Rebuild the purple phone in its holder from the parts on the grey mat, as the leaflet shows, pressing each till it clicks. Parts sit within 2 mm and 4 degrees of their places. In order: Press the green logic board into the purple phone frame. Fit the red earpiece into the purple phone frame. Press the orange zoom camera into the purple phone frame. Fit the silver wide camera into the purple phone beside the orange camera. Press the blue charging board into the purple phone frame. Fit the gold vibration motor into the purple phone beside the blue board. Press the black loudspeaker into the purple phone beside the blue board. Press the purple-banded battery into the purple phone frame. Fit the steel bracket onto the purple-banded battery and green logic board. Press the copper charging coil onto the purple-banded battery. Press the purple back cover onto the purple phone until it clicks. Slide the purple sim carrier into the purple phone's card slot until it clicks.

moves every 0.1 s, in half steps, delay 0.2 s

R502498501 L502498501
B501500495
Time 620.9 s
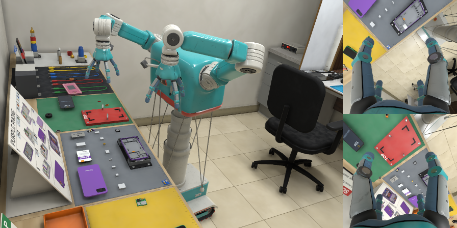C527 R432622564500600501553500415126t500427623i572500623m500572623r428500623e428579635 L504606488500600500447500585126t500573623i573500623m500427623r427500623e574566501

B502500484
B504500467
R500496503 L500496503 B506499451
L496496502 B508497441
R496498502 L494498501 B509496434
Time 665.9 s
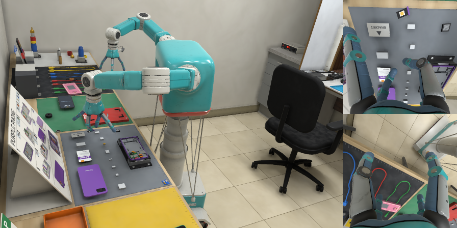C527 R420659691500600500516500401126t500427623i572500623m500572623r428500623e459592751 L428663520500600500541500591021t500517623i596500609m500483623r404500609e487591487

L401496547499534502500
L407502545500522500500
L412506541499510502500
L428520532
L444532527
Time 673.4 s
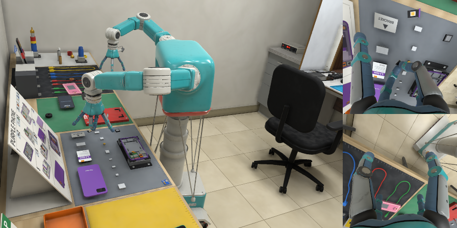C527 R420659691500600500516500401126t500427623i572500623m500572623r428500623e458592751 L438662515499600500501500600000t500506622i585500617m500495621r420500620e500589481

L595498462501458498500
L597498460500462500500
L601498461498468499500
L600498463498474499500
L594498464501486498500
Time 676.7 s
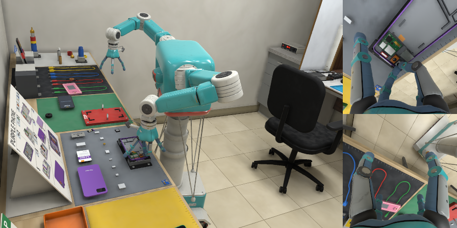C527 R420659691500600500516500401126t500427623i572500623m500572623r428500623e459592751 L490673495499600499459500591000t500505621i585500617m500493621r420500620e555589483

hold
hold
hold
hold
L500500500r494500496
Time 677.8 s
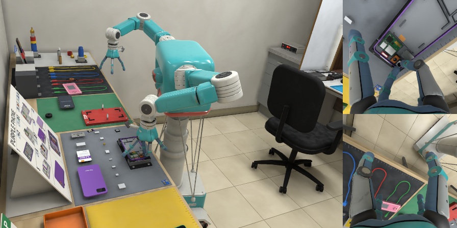C527 R420659691500600500516500401126t500427623i572500623m500572623r428500623e459592751 L490673495500600500458500591012t500514623i592500612m500488623r409500613e556589483

L500460500m500499500
L500458500
L502462501
L502476501i501500499
hold
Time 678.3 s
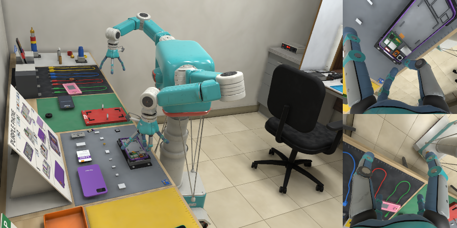C527 R420659691500600500516500401126t500427623i572500623m500572623r428500623e459592751 L490664495499600499458500591016t500515623i596500609m500485623r408500612e560589485

hold
hold
B501500504
B504500515
B507500532
R500498497 L501500498 B511501548
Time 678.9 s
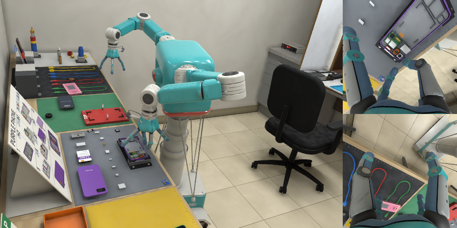C527 R420659690500600500517500401126t500427623i572500623m500572623r428500623e456592750 L491663495499600499458500591016t500515623i596500608m500485623r408500612e561589486

L501500498 B514502560
L501498498 B516503566
R500498500 B516504566
B516506560
B515508550
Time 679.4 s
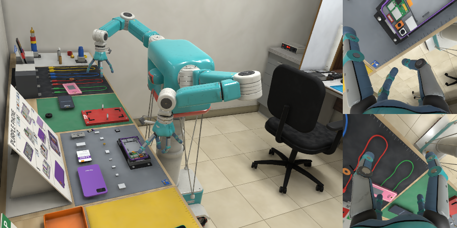C527 R401659665500600500537500407126t500427623i572500623m500572623r428500623e421592730 L512663489500600499440500580016t500515623i596500608m500485623r408500612e584589497

B512509537
L500498500 B509510524
L500498500 B505511511
R502498504 L500498500
hold
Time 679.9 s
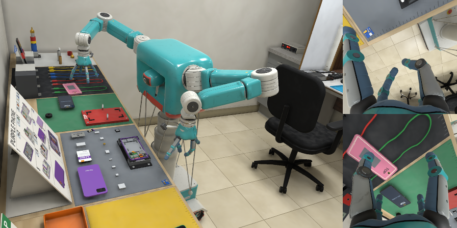C527 R388659642500600500553500415126t500427623i572500623m500572623r428500623e400592712 L528663488500600499427500568016t500515623i596500608m500485623r408500612e595589506

hold
hold
hold
hold
hold
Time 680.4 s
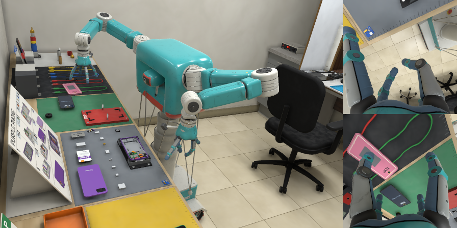C527 R388659643500600500552500415126t500427623i572500623m500572623r428500623e401592713 L527663488500600499427500569016t500515623i596500608m500485623r408500612e595589505

Ri502500499r498500499 B500500500
Ri508500496r492500496
Ri516500491r484500491
Ri516500491r484500491
Ri515500490r485500490
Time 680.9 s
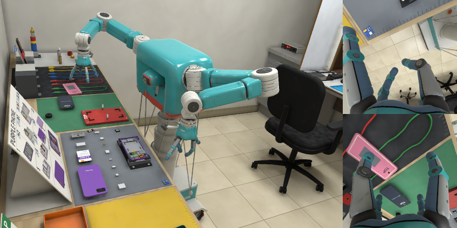C527 R389659643500600500552500415126t500427623i577500621m500572623r423500621e402592713 L527663488500600499427500569016t500515623i596500608m500485623r408500612e595589506

Ri511500492r489500492
hold
hold
hold
R494500513t500508500m500492500 L493500490t500508500m500492500
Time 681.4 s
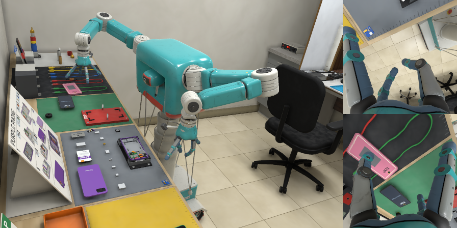C527 R388659643500600500552500415126t500427623i596500609m500572623r404500609e401592713 L527663488500600499427500569016t500515623i596500608m500485623r408500612e595589505

R485502524500502500500t500512500m500488500 L483502478500502500500
R477504535500512500500t500511500m500489500 L471504465500510500500t500507500m500493500
R474504543500526500500t500509499m500490499 L462506453500518500500
R472504546501544498500t500506500m500490500 L455508446500526500500
R473504545500560497500t500505500m500489500 L455512446500530500500
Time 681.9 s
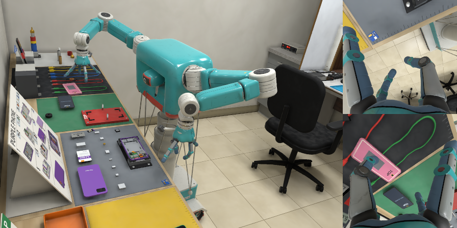C527 R385660649500600500547500412108t500440623i597500608m500560624r403500608e405592718 L522664482500600499431500572031t500523623i596500608m500478623r408500612e588588499

R476504542500568497500t500505500m500488500 L461518451500526500500
R477504540500570497500t500507500m500489500 L468526458500520500500
R477504535500572497500t500508500m500489500 L476530471500512500500
R479504534500572497500t500508500m500495500 L487532484
R480502535500572497500t500508500m500496500 L495526494
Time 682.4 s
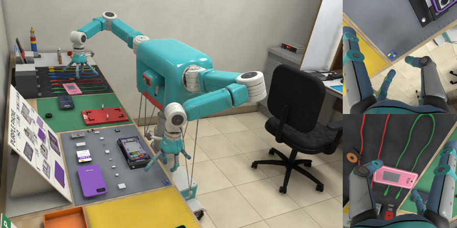C527 R378661660502600499490500400082t500449623i597500608m500544623r403500608e410592724 L512669469500600500449500586033t500523623i596500608m500477623r408500612e576590489

R480502535500572497500t500507500 L501518498
R480502535500574497500t500502500m500493499 L502508501
R480502535498574499500t500514497i498500502m500477493r502500502
R480502535497572498500t500505499i499500500m500493499r501500500
R480504535497572498500t500501500m500506501
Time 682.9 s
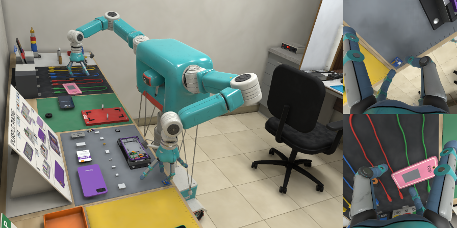C527 R372663669504600497429500429064t500459623i596500608m500536623r404500608e413592727 L511675467500600500449500586033t500523623i596500608m500477623r408500612e574591488

R478504538498570499500i501500499r499500499
R477504540497568500500t500497501i502500498r498500498
R477506540497562500500i502500498r498500498
R477510540498552499500i503500497r497500497
R476516542498534499500i502500498r498500498
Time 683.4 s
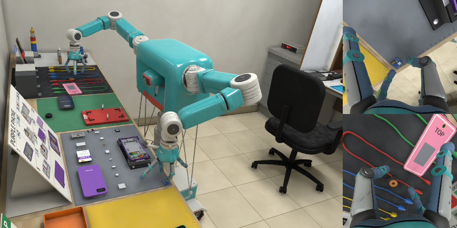C527 R366664679501600493401500487061t500462623i593500611m500537623r407500611e417591730 L511675467500600500449500586033t500523623i596500608m500477623r408500612e574591488

R474524543500518500500i502500498r498500498
R480530532
R487534518i502500498r498500498
R496528509i504500496r496500496
R499518504
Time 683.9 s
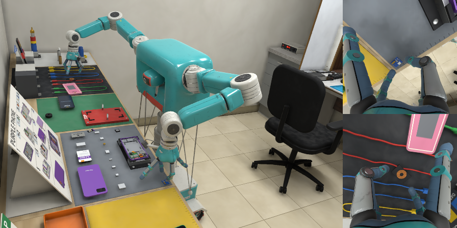C527 R359671689500600492400501510062t500462623i592500612m500538623r408500612e416593730 L511675467500600500449500586033t500523623i596500608m500477623r408500612e574591488

R502508501
hold
hold
hold
L501500498
L502504497500498500500
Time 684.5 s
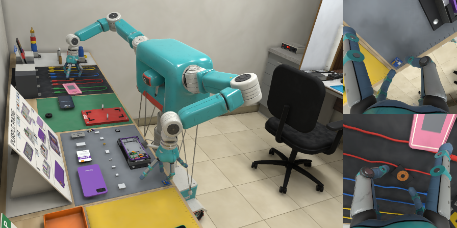C527 R359675690500600493400500509062t500462623i592500612m500538623r408500612e416594730 L511675467500600500449500586033t500523623i596500608m500477623r408500612e574591488

L502506497
L502506497500498500500
L502506497498498499500
L503506495498496499500
L503506495
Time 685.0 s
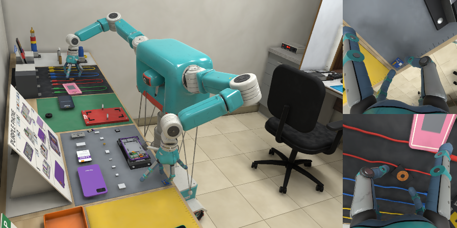C527 R359675690500600492400500509062t500462623i592500612m500538623r408500612e416594730 L511677466500600500448500585033t500523623i596500608m500477623r408500612e573591487

L503506495500498500500
L502506497
L501506496500498500500
L502506497
R500498500 L504504498
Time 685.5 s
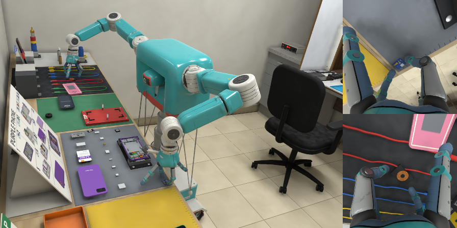C527 R359675690500600492400500509062t500462623i592500612m500538623r408500612e416594730 L511679465501600500446501584033t500523623i596500608m500477623r408500612e572592486

L506504499
L506504499
L506504499
L500498500
hold
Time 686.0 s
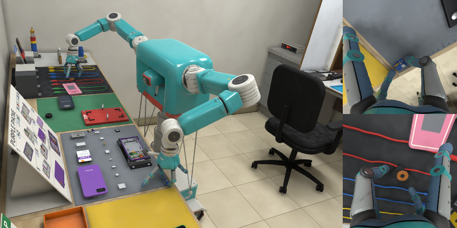C527 R359675690500600492400500509062t500462623i592500612m500538623r408500612e416594730 L512681465500600500446500584033t500524623i596500608m500477623r408500612e572592486

hold
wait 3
L502496501
L502494501
hold
hold
